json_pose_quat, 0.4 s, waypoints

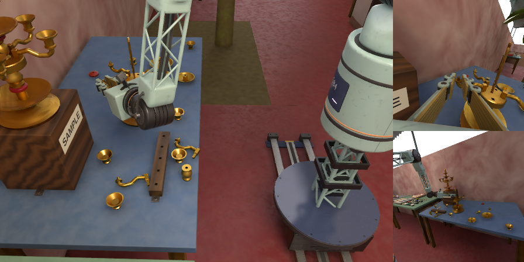R 949 33 205, 63 -74 -23, -76 -65 0, 21. Base. Camera 595 912 784, 3 -74 -67, -100 -4 0
{"arm": {"position": [0.949, 0.033, 0.205], "rotation": [0.262, 0.711, -0.327, 0.565], "gripper": 0.021}, "base": [0.000, 0.000, 0.000]}

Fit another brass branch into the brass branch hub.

{"arm": {"position": [0.949, 0.033, 0.201], "rotation": [0.262, 0.712, -0.326, 0.564], "gripper": 0.000}}
